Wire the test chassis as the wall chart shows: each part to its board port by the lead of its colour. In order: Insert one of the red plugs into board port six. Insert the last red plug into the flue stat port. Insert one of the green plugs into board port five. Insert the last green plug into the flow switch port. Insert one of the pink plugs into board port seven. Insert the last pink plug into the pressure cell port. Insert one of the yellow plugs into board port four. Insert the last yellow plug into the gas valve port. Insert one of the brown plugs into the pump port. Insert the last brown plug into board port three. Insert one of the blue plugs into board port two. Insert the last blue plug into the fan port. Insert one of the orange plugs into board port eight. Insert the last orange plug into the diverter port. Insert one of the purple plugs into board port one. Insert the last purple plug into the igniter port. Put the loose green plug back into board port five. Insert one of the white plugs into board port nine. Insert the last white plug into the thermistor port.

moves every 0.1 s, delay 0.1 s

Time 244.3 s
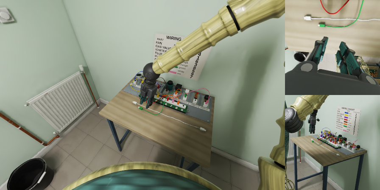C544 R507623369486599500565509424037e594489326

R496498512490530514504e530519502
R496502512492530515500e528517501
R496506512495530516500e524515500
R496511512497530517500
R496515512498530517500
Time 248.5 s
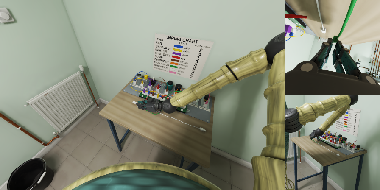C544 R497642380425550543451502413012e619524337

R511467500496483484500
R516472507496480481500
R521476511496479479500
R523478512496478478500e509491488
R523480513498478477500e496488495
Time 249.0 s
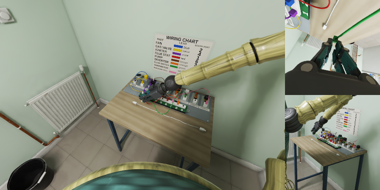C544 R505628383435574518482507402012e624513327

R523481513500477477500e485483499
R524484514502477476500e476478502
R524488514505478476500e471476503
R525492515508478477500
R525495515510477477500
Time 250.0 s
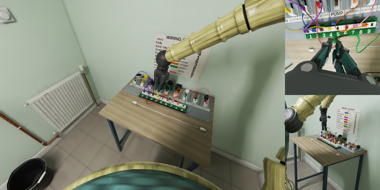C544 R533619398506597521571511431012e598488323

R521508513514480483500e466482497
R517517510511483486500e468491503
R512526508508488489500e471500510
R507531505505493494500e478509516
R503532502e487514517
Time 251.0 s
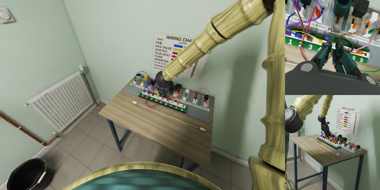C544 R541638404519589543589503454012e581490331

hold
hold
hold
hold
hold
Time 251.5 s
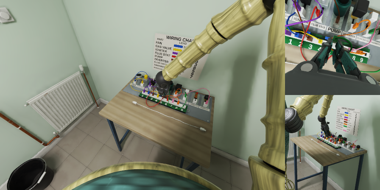C544 R541638404519589542589503454012e581490331

hold
hold
hold
R494501497501501498500
R488503494502501497500
R486509494502501496500
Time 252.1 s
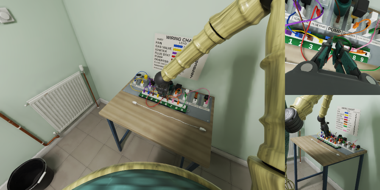C544 R539638402521588544588502453012e577490332

R489515496
R495519498
R499519499500500499500
R500516499
R500511499
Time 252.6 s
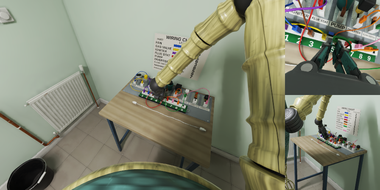C544 R536648401524586544588500453012e570496337

R502506500
R505502501
R507502502
R506502502
R505501501
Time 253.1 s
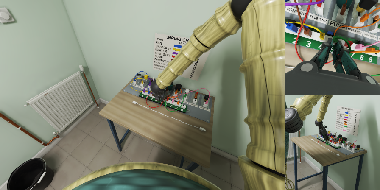C544 R538649402524586545588500453012e571497338

R504502501
hold
R501504500
R501505500
hold
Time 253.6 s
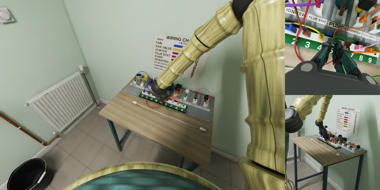C544 R539649402524586545588500453012e572497338

R502505500e505504503
Re505504502
R501505499
hold
R501505500
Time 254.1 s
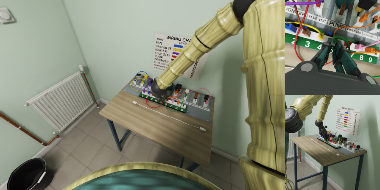C544 R538649402524586545588500453012e573497338

R502506500
R502506500
R502507501
hold
hold
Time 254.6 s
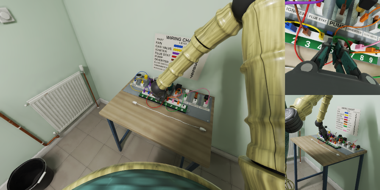C544 R538650402524586546588500453012e573498339

hold
R502502500
R501497500
R501493501
R502489501
R503488500
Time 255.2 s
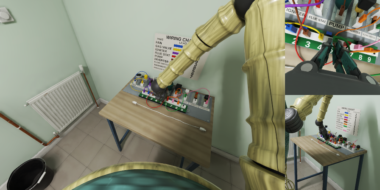C544 R538648402524586544588500453012e573496337

R504490499
hold
R501498500
hold
hold
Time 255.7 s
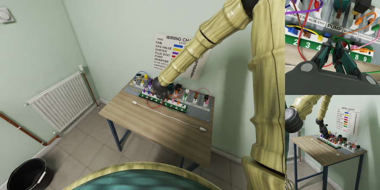C544 R540644402524586544588500453012e574493335

hold
R497501496
R494503492
R494506493
R496509496
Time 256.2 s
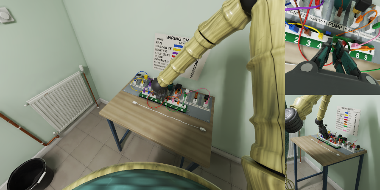C544 R538645399524586544588500453012e573494335

R499511499
R500510500
R500506500
R500503500
R501502503
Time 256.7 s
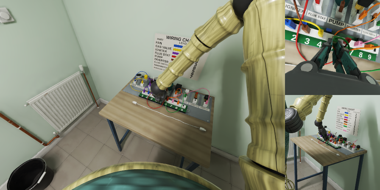C544 R538649399524586544588500453012e572496338

R503501506
R504500506
R504500506
R503500507
R503501508
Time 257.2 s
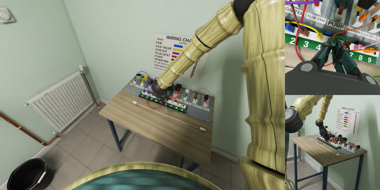C544 R540650403524586544588500453012e573497338

R503500507
R503500505
R502499502
R500497500
R499494498
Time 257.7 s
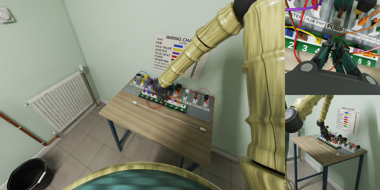C544 R541649405524586544588500453012e573498338

R498492495
R498492494
R498494495
hold
R499499499
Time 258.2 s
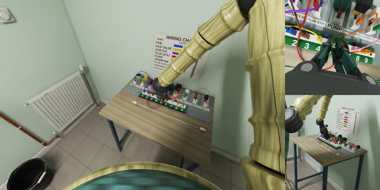C544 R540646403524586544588500453012e573495336

hold
hold
R499503500
R498505500
R497507499
R497506499
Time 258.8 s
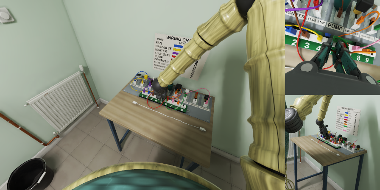C544 R539647402524586544588500453012e572496337

R498505499
R499503499
R500503500
R500503500
hold
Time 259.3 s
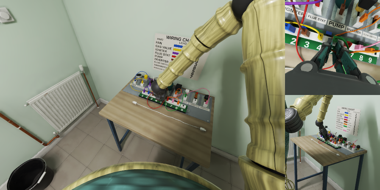C544 R539650402524586544588500453012e572497338

R499502499
R499502499
hold
R499503499
Re506504502
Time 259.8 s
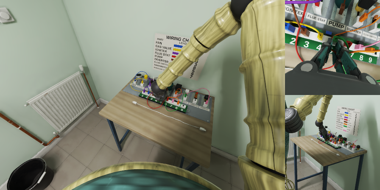C544 R539650402524586545588500453012e571497338

R500504500
R500504500
hold
hold
R500505500
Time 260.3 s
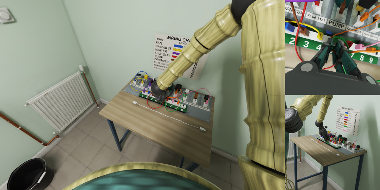C544 R539651402524586545588500453012e573498339

R500508500
R500510500
R500512500499500501500
R500511500
hold
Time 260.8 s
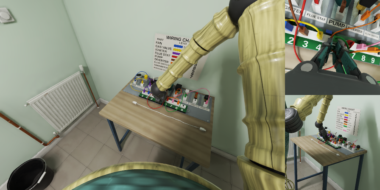C544 R539653402525585546588500453012e572500340

R500507500
R500504500
R500502500
R500499500
hold
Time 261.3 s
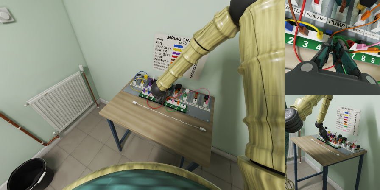C544 R539652402524586545588500453012e573500340

R499499500
hold
hold
R499499500500500500514
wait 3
R500499500
